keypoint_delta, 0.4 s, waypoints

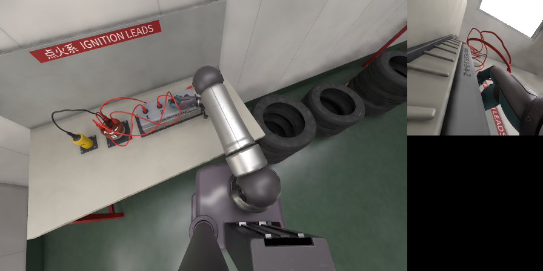R -170 714 565, -78 20 60, -63 -28 -73, 19, tips 7 32 122, 24 62 124, 7 69 126, -10 43 57, -22 41 51. Base. Camera 838, 0 90 43, 100 0 0

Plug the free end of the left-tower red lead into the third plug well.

R495501497512480517498496499t507493502i500506501m500500499r500498505l500499505 B500500500
